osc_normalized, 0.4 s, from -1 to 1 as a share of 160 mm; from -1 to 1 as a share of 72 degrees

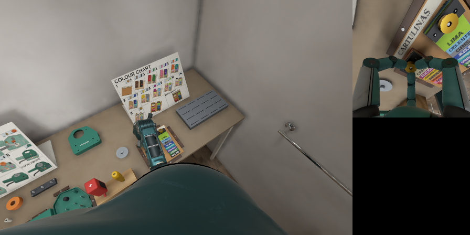R 443 235 32, -3 -2 -100, -68 -74 4, 20, tips 0 -19 135, 15 9 135, -15 9 135. Base. Head 9 57. Camera 99 11 852, 53 8 -84, 15 -99 0

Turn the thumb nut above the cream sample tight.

[-0.004, -0.004, 0.000, -0.006, -0.001, 0.068, 0.73, 0.000, -0.025, 0.013, 0.029, 0.028, 0.023, -0.022, 0.022, 0.016, 0.000, 0.000, 0.000, 0.000, 0.000]
